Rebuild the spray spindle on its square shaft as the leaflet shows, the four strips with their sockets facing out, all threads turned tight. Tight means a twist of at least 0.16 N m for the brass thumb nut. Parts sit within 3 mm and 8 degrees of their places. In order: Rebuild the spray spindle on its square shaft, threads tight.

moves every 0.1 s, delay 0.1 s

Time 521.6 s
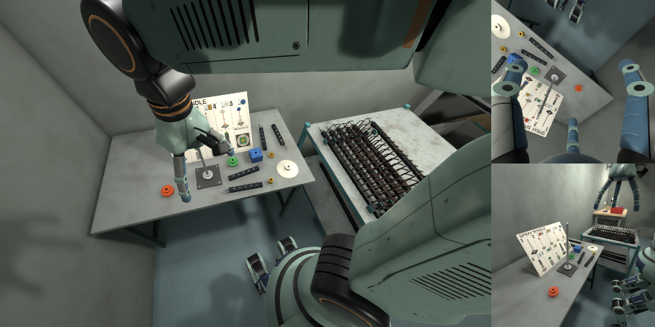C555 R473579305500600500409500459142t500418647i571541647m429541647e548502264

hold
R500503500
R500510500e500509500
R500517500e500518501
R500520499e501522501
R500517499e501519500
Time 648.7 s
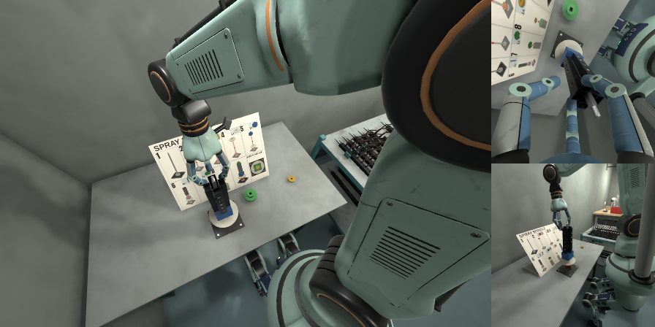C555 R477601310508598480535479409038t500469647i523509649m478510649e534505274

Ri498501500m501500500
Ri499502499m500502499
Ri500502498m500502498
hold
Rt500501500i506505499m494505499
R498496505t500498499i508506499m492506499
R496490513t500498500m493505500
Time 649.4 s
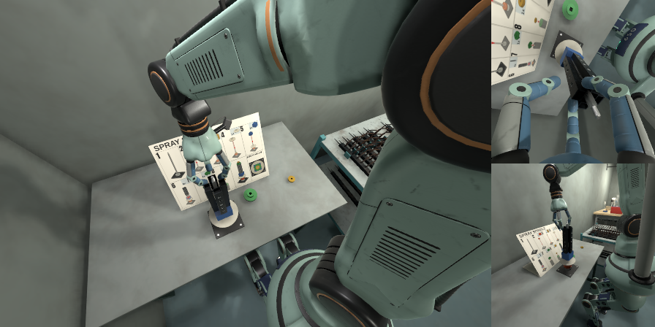C555 R477600311508598480535479409040t500469647i523513647m477513647e534505274

R494483526500501500500
R495483538500503500500t500499500
R507502544502505500500
R520525542503507501500
R529542528505509502500
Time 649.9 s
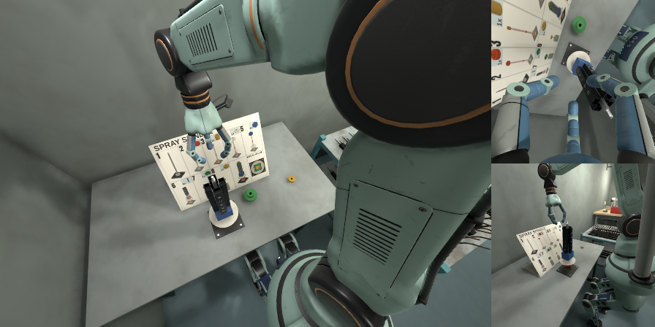C555 R478597328506598481530480407050t500467646i529516646m472517647e530508280

R533553513506511501500
R533558501507512501500
R530559495507512501500
R529560491507512501500
R527560490507511500500
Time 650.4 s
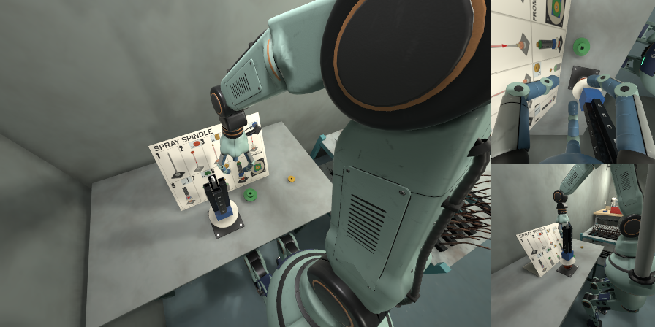C555 R494627333501600490510490401050t500467646i529517646m472517647e531509284

R524559489506510500500
R520557490505509500500
R515550492504507500500
R510541495503505500500
R505527497501503500500
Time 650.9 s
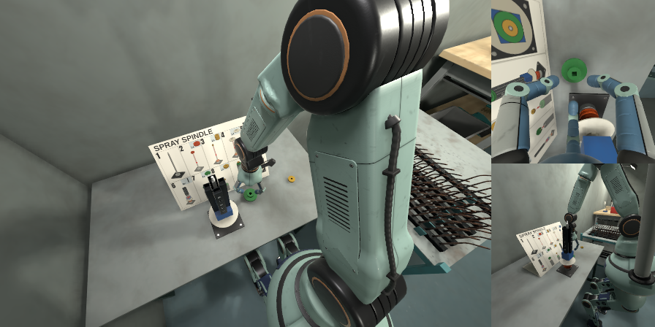C555 R505658329500600499493499400050t500467646i529517646m472517647e526516296

R502516498
R500507500
hold
R500500500
hold
hold
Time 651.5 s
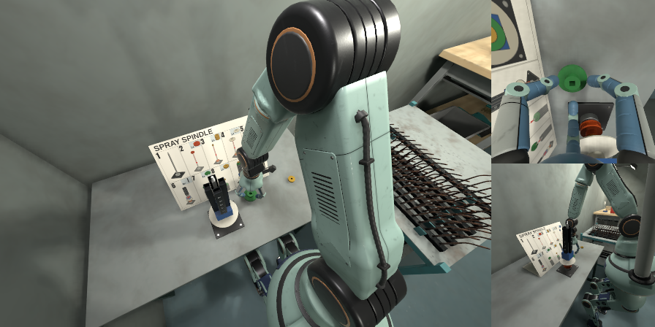C555 R506664328500600499491499400050t500467646i529517646m472517647e522521302

hold
R500503501t500505500i496498500m505497500
R500507501501500500500
R500509501i496498500m505497500
R500510500t500505500i496498500m505497500
R500509500i496498500m505497500
R500507500t500505500i496498500m505497500
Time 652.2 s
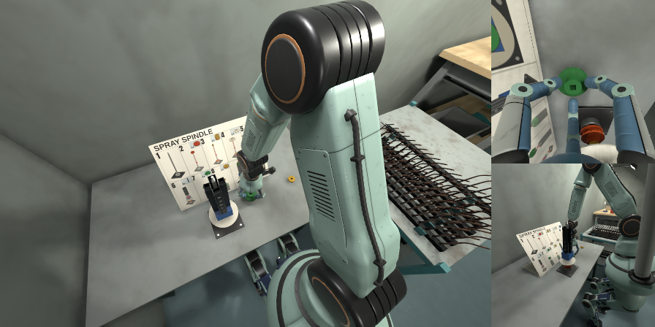C555 R506668329500600500491500400039t500473646i524514646m477513647e521523305

Rt500505500i496497500m505497500
R500501500t500504500i496497500m505497500
Rt500505500i496497500m505497500
Rt500499500i496498500m501499499
Rt500503499i496498499m505497498
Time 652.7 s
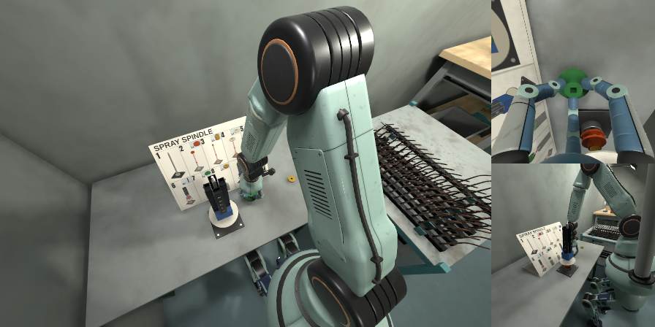C555 R506669329500600500491500400026t500479647i519511647m483510648e520525306

Rt500507497i492495496m510494495
Rt500511496i489494494m514492493
Ri489494494
R500499500m512493494
R500493500t500509496
R500485500
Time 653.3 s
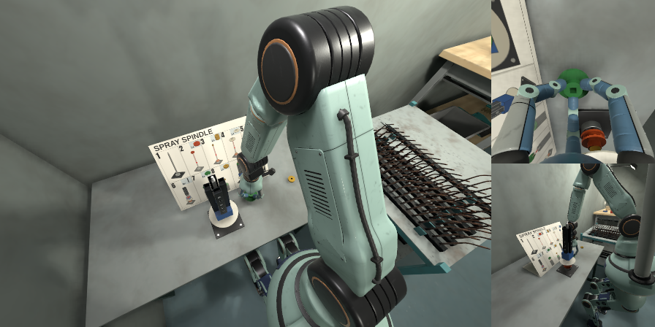C555 R506669329500600500491500400024t500480647i518510646m484510647e520525306

R500471500
R499457501500501500500
R497446500i489494495m513492493
R494441500t500511495i487493493m514491492
R492439500500501500500
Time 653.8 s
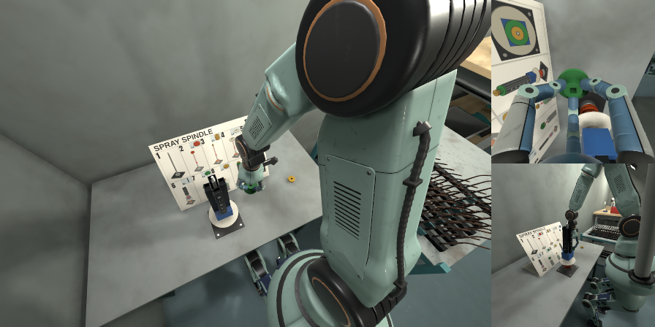C555 R505648329500600501490501400024t500480646i518510646m484510647e528513292

R491439499i487493494
R490440498i488493494
R489439497499501500500
R487439496
R486441494499501499500
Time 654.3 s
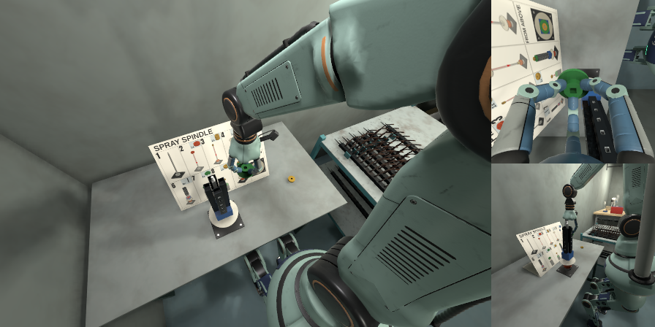C555 R499614327499600501489501401024t500480646i518510646m484509647e541503270

R484441492
R482442489499501500500
R479444484
R478450478499501500500
R476461470
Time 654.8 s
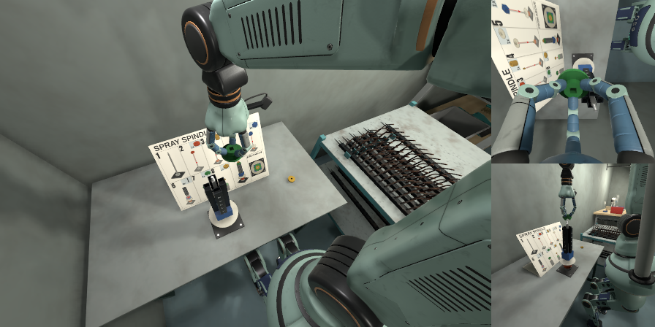C555 R490582320500600501487501401024t500480646i518510646m484509647e549501260

R476476464
R481496467
R487511475
R493515486
R496512494
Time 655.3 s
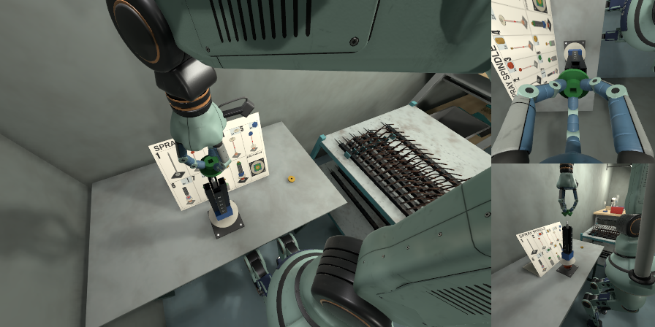C555 R481577304500600501487501401024t500480646i518510646m484509647e554501260

R498506498
R500502499
hold
R500500500
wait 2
R500501500
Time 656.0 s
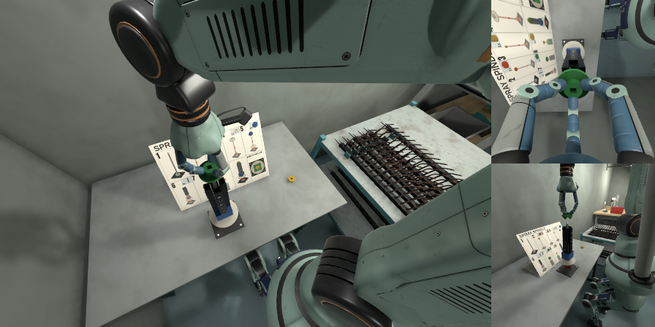C555 R480579303500600500487500401024t500480646i518510646m484509647e554501260

R499503500501498500500
R499505499501496500500
R499506499
R500506500
R500506500
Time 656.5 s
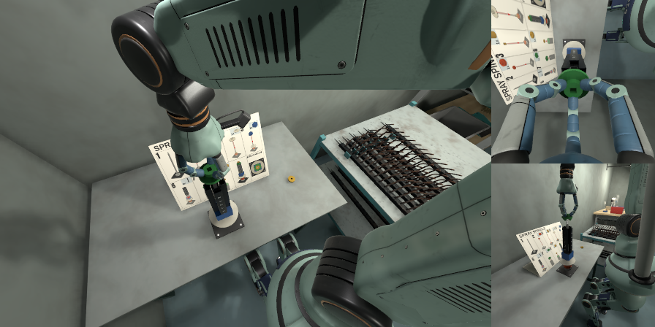C555 R480582303500600501491501400024t500480646i518510646m484509647e553501261

R500505500
R500505500
R500505500
R500506500
R500506500
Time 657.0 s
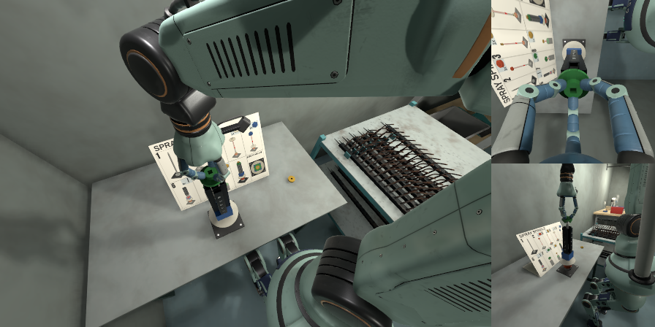C555 R480585303500600501490501400024t500480646i518510646m484509647e553501261

R500505500
R500505500
R500505500
R500506500
R500506500
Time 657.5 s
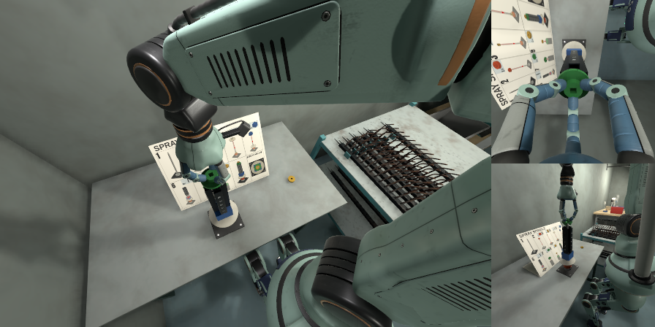C555 R480588303500600501490501400024t500480646i518510646m484509647e552502261

R500506500i489492494m514492493
R500505500
R500505499
R500506499
R500506500t500508497i492495497m509494496
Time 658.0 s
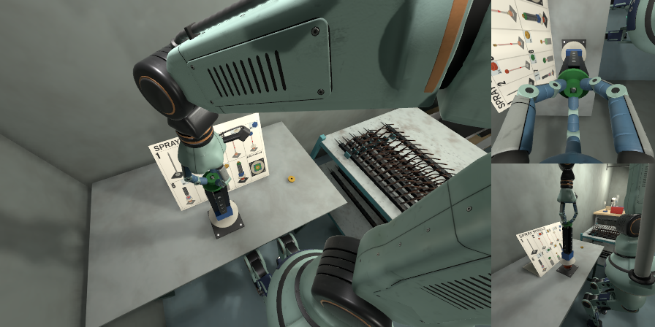C555 R480591303500600501490501400024t500480646i518510646m484510647e551502262

R500505500
R500505500
R500506500i491495496m509493495
R500506500
R500505500
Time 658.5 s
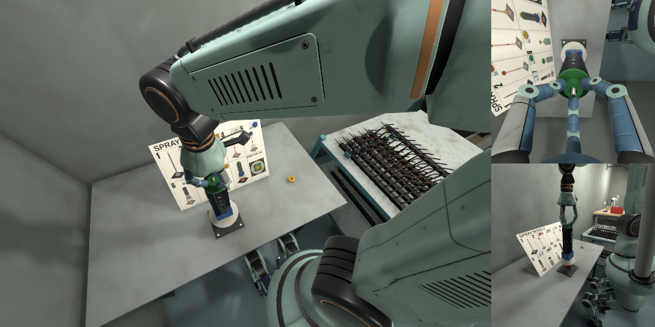C555 R480594303500600501490501400024t500480646i519510646m484510647e550502262

R500500500t500509496i490494495m510493495
Ri489494495m511493494
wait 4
Ri491494496m510493495
Rt500504498i496497498m505497498
Rt500499500i501500500m499500500
Rt500497500i502501500m498501500
Rt500496500i504502500m496502500
Rt500487500i511507500m487508500
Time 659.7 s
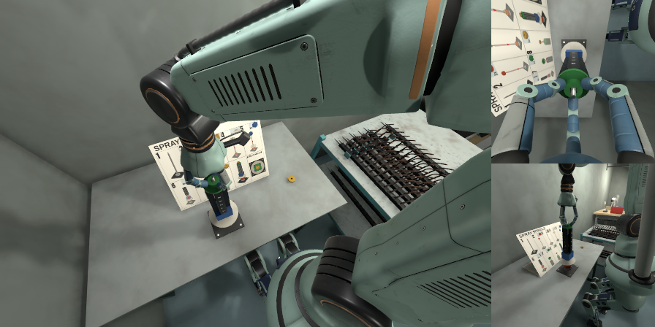C555 R480594303500600501490501400027t500478647i520511646m483510647e550502262

Rt500489500m487507500
Ri507504500m488507500
Rm494503500
Rm499500500
Rm501499500
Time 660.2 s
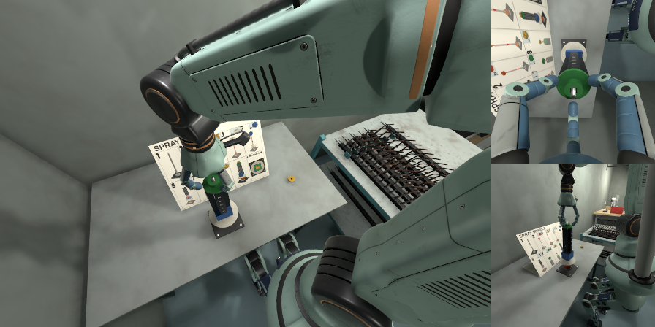C555 R480594303500600501490501400054t500466646i530517646m469518647e550502262

R500495500
R500489500
R503476502m501500500
R507464506
R520467515499502500500
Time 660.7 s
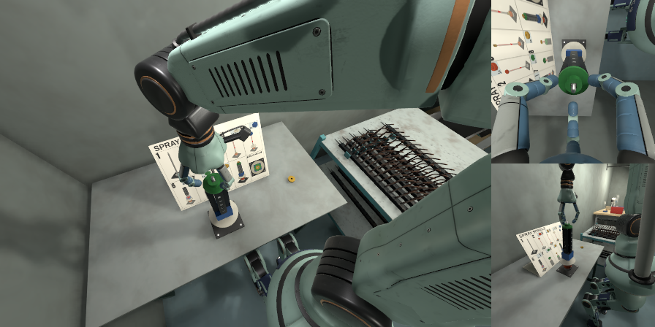C555 R481589303500600501490501400053t500466646i530517646m470517647e552501261

R536480527499504500500
R546498533500505499500
R547515532500506499500
R546527530500507499500
R545534529501507499500
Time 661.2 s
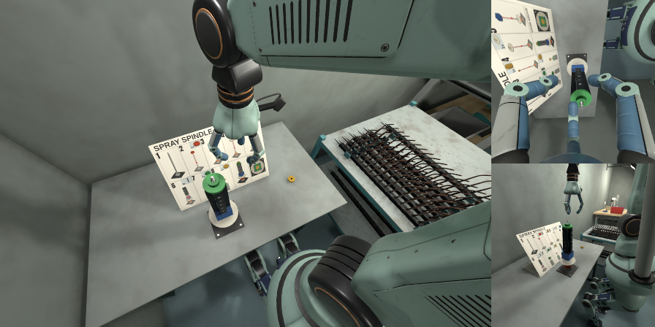C555 R499582317499600499483499401053t500466646i530517646m470517647e554501253

R543539527501508499500
R541543525501508499500
R538546523501508499500
R537548521500508499500
R535549520500509499500
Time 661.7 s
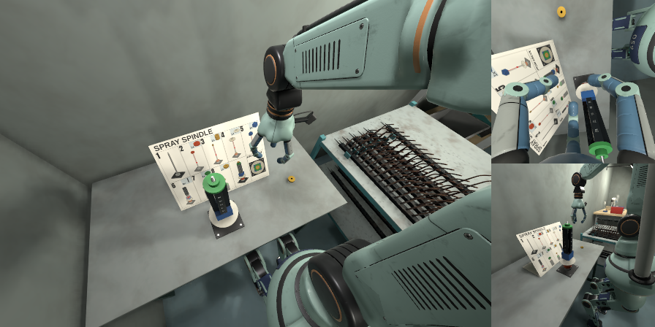C555 R521603332499600499469499405053t500466646i530517646m470517647e546501259

R534551519501509499500
R533553517501508499500
R531554516501508499500
R529555516501508499500
R528556514501507499500
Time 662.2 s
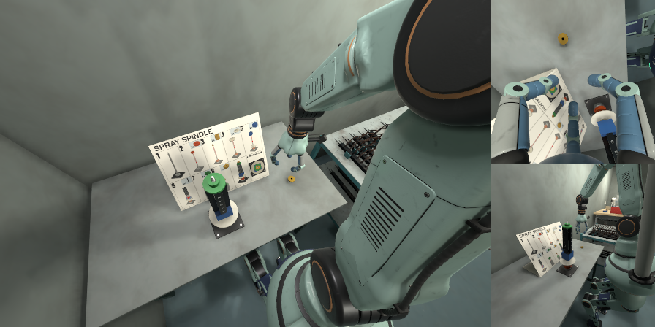C555 R539631342499600499454498411053t500466646i530517646m470517647e542507282

R525556512501506499500
R522555510501506499500
R516549508501504499500
R511541505501503500500
R506529502
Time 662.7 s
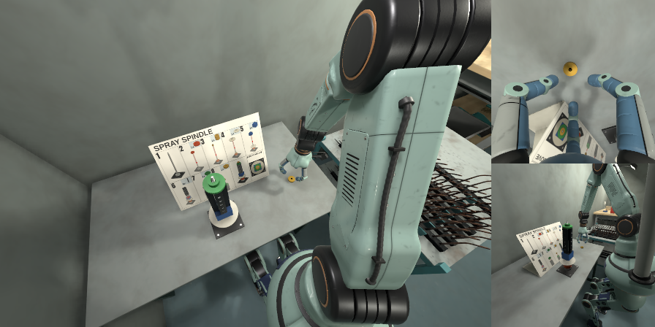C555 R552660349499600499445499417053t500466646i530517646m470517647e545521309

R503517500501501499500
R501509500500501499500
hold
R500501500
hold
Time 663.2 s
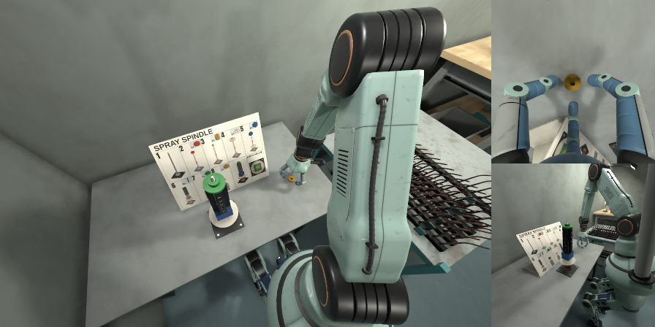C555 R553669350500600499443499418053t500466646i530517646m470517647e546527316

hold
R500503500501500500500t500505500i496498500m504497500
R500506500
R501508500t500505500i496498500m504497500
R501509501t500505500i496498500m504498500
R500509500t500505500i496498500m504498500
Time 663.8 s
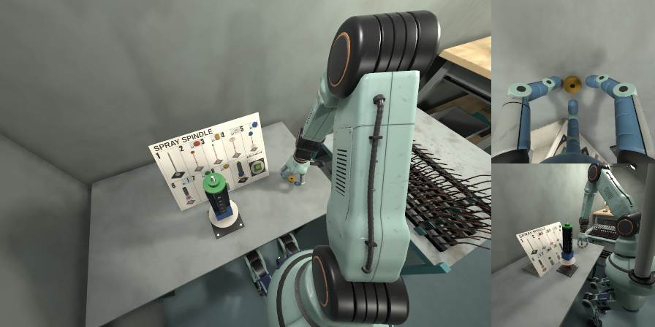C555 R553671350500600500443500418044t500470646i527515646m474515647e546529318

R500506500t500505500i496498500m504498500
R500503500501500500500t500505500i496498500m504497500
Rt500504500i496498500m504497500
Rt500505500i496498500m504498500
Rt500499500i496498500m505498500
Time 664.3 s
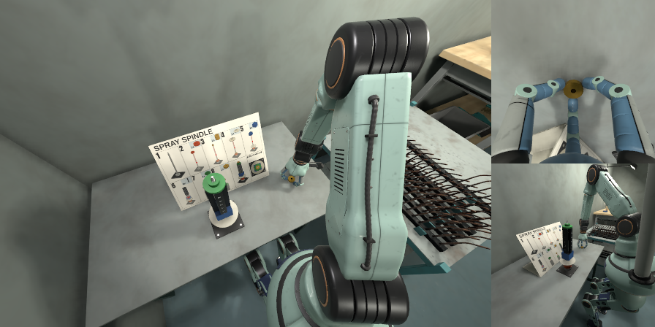C555 R554674350500600501443500418031t500478647i521512646m479512647e546531320

Rt500501500i499500500m502499500
Rt500504498i495497498m505497497
Rt500509497i491495496m509494495
Rt500510496i489494495m512493494
R500499500m511494495
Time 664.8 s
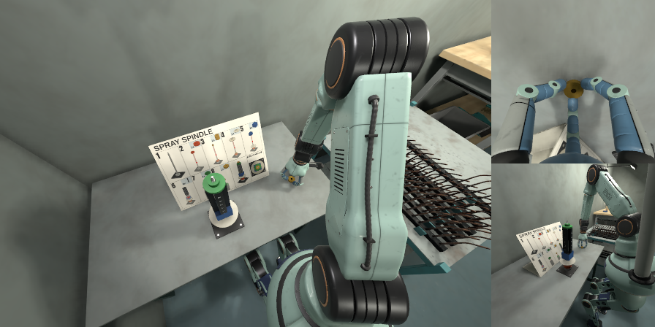C555 R554674350500600501443500418027t500479646i519511647m481510646e546531319

R500493500i490494495
R499485499t500508497
R496471497t500505498i493495497m507496497
R492457494
R486448491t500506498m508495497
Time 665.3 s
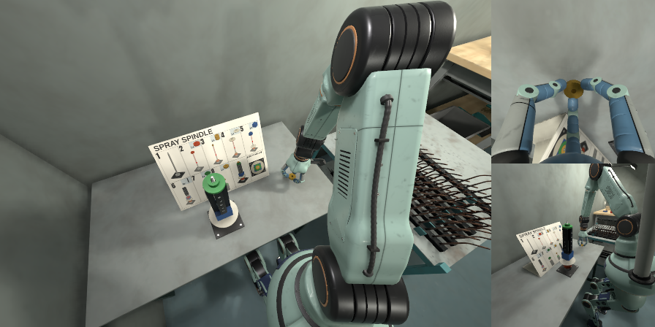C555 R552664349500600501443501418027t500479646i519511646m481510646e546525314

R482445488t500507497i492495496m509495496
R479444486499498500500t500508496i491494495m510494495
R477444485499496500500i490494495m511494495
R475445483499490500500
R474446483499484500500t500508497
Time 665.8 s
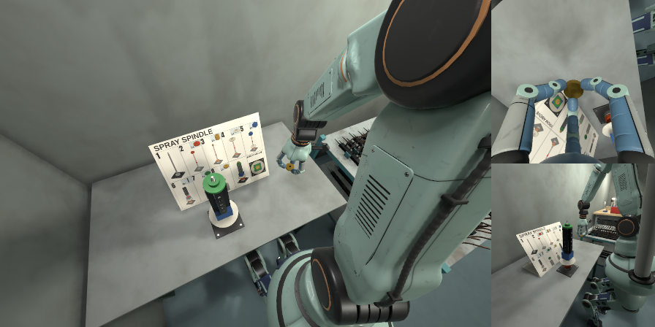C555 R542634341500600501447501415026t500480646i519511646m481510646e542508286

R472447482499480500500
R470447481499477500500
R469449481499475501500
R467450480499473501500
R465452479499471500500
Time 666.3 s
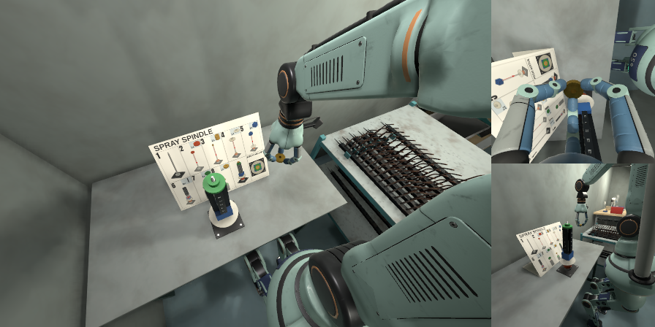C555 R526605331500600502485502401027t500479646i519511646m481510646e545501259

R463454478498470500500
R460457477498471501500
R458460476499471501500
R454465474499472501500
R451471472499474501500
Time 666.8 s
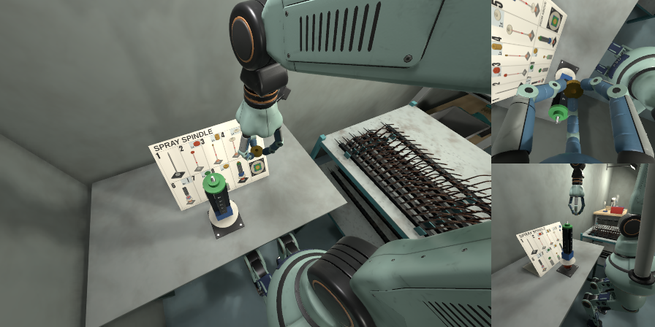C555 R505582318500600502539501408027t500479646i519511646m481510646e555501249

R450485472498477501500
R452498474499481500500i491493496
R462512480499486501500
R475520487499490501500
R487519492
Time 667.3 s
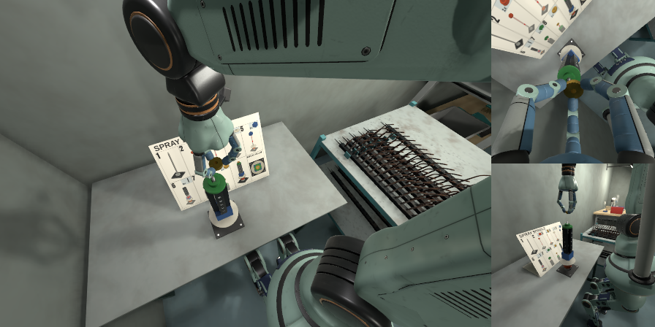C555 R483579305500600501568501427027t500479646i519510646m481510646e556501259

R495513497499498501500
R498506499
R499502500
hold
hold
hold
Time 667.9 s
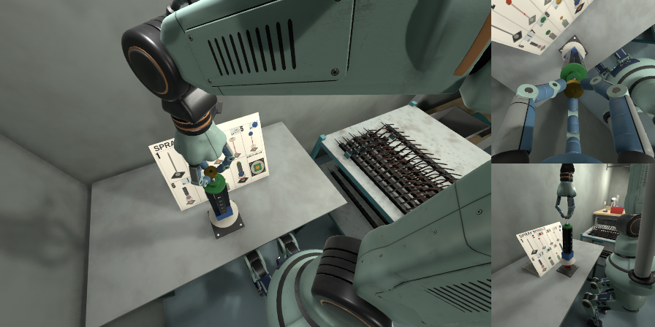C555 R480584304500600500571500429027t500479646i519510646m481510646e553501261

R500501499
R500503499
R501505499
R501506499
R500505500
R499505500
